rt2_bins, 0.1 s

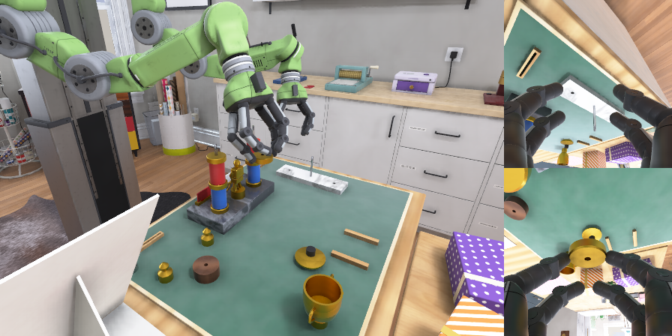R 616 -152 202, 47 -25 -85, 48 88 0, 37, tips 18 -26 146, 18 27 147, -18 13 143, -18 -12 143. L 560 218 112, 23 -36 -90, 84 54 0, 54, tips 18 35 147, 18 -35 146, -18 -35 147, -18 34 147. Base. Camera 806 -637 424, -37 81 -45, 91 41 -1

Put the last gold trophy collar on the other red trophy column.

0 127 128 128 128 128 128 210 128 126 128 128 131 128 128 131 129 128 125 129 127 128 128 128 128 128 146 128 128 128 128 128 128 128 128 128 128 128 128 121 129 119
